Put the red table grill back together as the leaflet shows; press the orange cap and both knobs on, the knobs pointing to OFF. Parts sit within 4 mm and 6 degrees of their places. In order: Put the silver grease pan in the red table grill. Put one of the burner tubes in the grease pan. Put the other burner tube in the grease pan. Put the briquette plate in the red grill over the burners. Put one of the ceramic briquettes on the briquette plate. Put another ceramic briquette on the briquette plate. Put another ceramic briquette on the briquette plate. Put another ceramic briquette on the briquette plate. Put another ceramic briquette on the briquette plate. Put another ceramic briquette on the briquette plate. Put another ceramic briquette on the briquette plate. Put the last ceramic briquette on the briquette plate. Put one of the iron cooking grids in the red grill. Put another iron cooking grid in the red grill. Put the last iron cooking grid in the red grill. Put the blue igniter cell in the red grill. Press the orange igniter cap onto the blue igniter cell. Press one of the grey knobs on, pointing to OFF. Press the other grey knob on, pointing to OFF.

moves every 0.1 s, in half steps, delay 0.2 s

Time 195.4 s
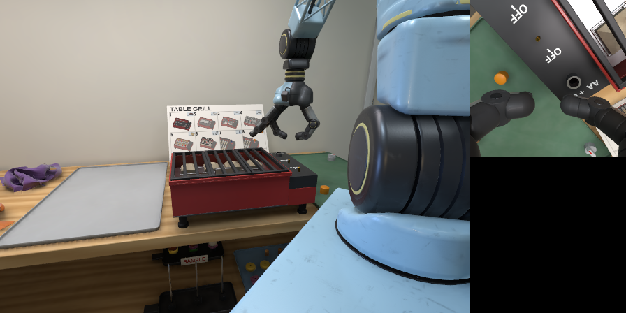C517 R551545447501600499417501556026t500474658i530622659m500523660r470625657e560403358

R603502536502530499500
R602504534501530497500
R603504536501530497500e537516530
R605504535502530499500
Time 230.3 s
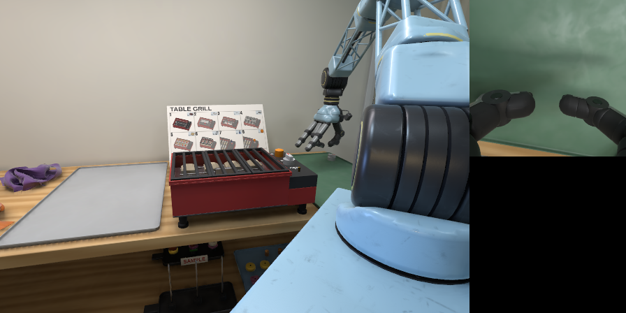C517 R601569511499600499413499450024t500475658i530622660m500522660r470624657e595446412

R555522577504460498500
R545516559504476498500
R530510539
R514506522
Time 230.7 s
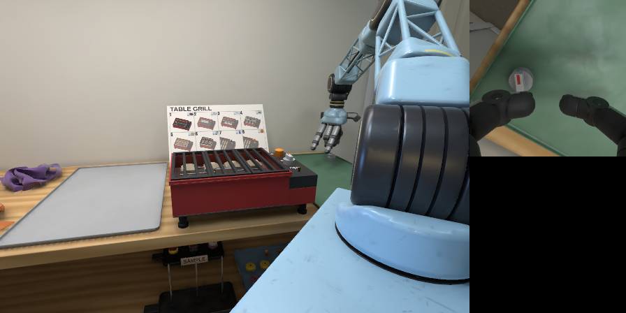C517 R614574528499600499436499423024t500475658i530622660m500522660r470625657e602465422

R505502511
R502498504
hold
hold
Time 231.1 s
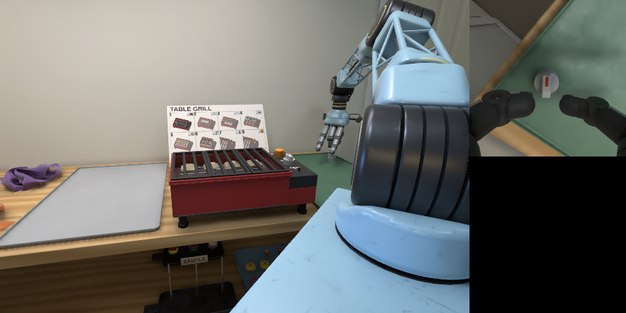C517 R617575532500600500437499422024t500475658i530622660m500522660r470625657e602469424

R498508501500498500500
R494520502
R494538502
R496550502t500502500i500503497m500498500
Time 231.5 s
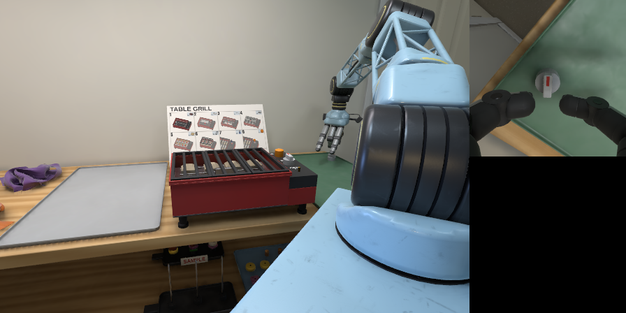C517 R617577533500600500438500422024t500475658i530622660m500522660r470625657e602470424

R499546503t500505500m500495500
R499532503t500505500m500495500
R499518498t500504500m500495500
R499510498t500503500m500495500
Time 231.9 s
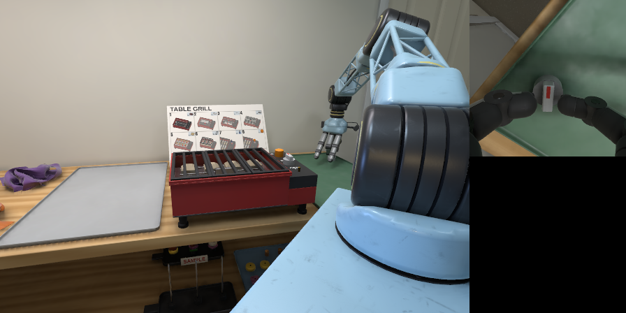C517 R616586533500600500438500422017t500478658i530621660m500518660r470625657e602474426

R500504500t500503500m500495500
Rt500504500m500495500
Rt500499500m500499500
Rt500501498i500503497m500496497r500498502
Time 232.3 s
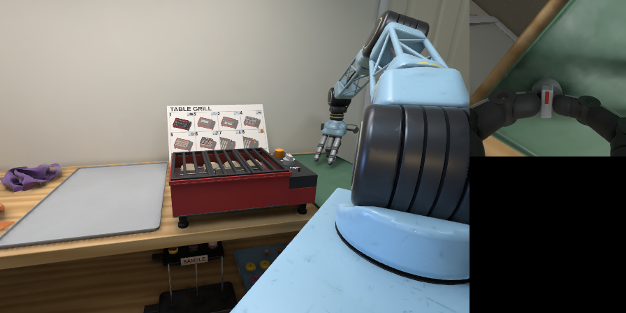C517 R616587533500600500438500422009t500481658i530621661m500514661r470625657e602475427

Rt500504497i500499501m500492495r500494505
Rt500507496i500495504m500489494r500493506
Rt500506497i500493506m500490495r500492506
Rt500507497i500492506m500490495r500492506
R500498500i500493505r500492506
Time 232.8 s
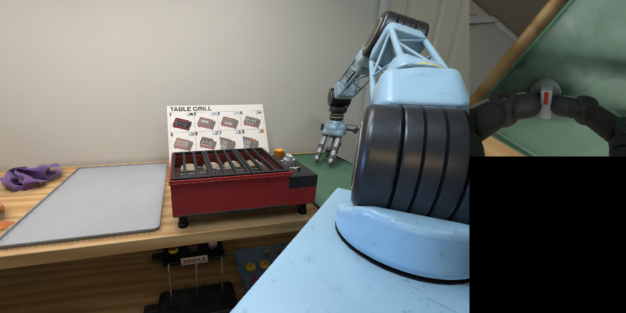C517 R616588533500600500438500422007t500482657i530617664m500512659r470619662e602475427

R500490500r500492505
R498480496i500499501r500492505e503488492
R490466482500506500500r500492505e503466481
R480458465500514500500r500492505
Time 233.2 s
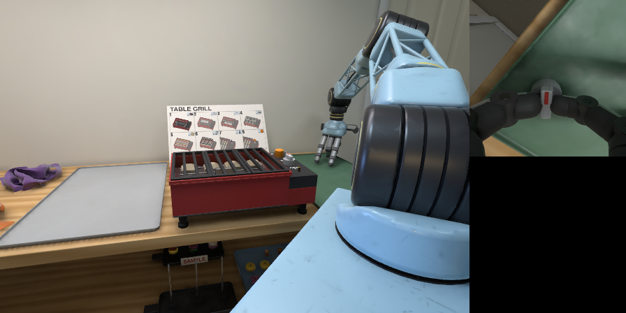C517 R616587533500600500438500422007t500482657i530607671m500512659r470608669e603473426

R465456445500534500500
R458460429500552500500
R457468427500564500500
R459474431498568501500
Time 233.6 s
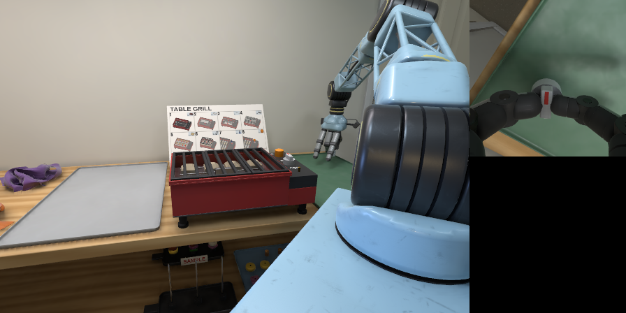C517 R611579525500600500425500434007t500482657i530608670m500512659r470600674e600457418

R458478433498570501500
R458480433498570501500
R459478431498570501500
R460480432499570503500
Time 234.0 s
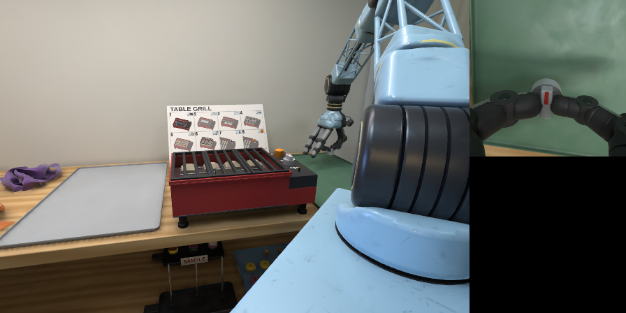C517 R602573510501600501402501479007t500482657i530608670m500512659r470600675e590441410

R460482432499568503500
R460482432498568501500
R458482433498570501500
R458480433500570500500
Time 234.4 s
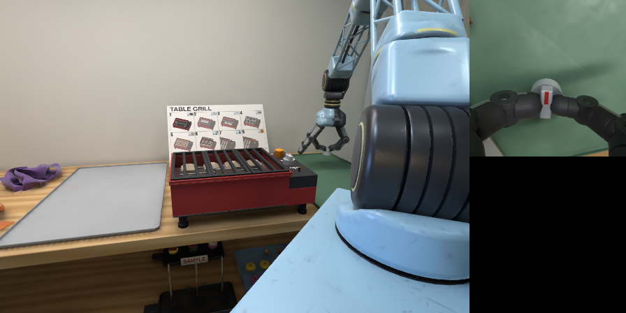C517 R594569495500600501404500529007t500482657i530608670m500512659r470600675e580429401

R460480432498568501500
R458482433498568501500
R458482433498570501500
R460482432498570501500
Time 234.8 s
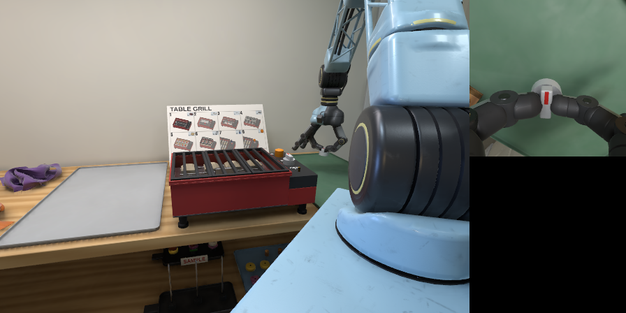C517 R585565481500600501431500573007t500482657i530608670m500512659r470600675e569420392

R460480432498568501500
R460482432498568501500
R458482433498570501500
R458482433498570501500
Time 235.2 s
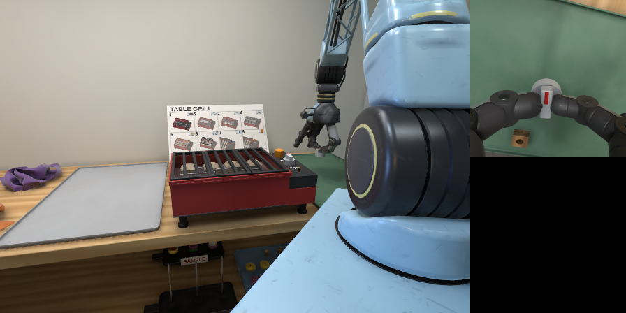C517 R577561467501600500476500597007t500482657i530608670m500512659r470600675e559413381

R458482433498570501500
R459482431498568501500
R460482432500568500500
R460482432500570500500
